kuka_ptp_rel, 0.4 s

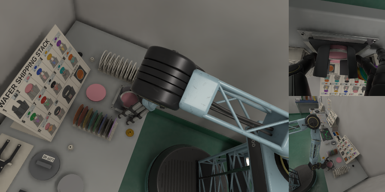R joints 8 76 -30 126 -25 -72 -64, 566 -305 33, 69 -13 -71, 17 98 -1, 108, tips 0 -68 176, 30 113 165, 0 63 178, -30 108 169. Torso joints 747. Camera 640 159 1008, -13 -45 -88, -98 -9 19

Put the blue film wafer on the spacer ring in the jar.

PTP_REL {A1 -0.17, A2 -0.90, A3 -0.36, A4 0.69, A5 -0.48, A6 0.11, A7 0.14}
GRIP(112.8)
SET_thumb({thumb_x 0.0, thumb_y -1.4, thumb_z 0.1})
SET_middle({middle_x 0.0, middle_y 1.2, middle_z 0.0})
SET_ring({ring_x 0.0, ring_y -4.5, ring_z 3.0})
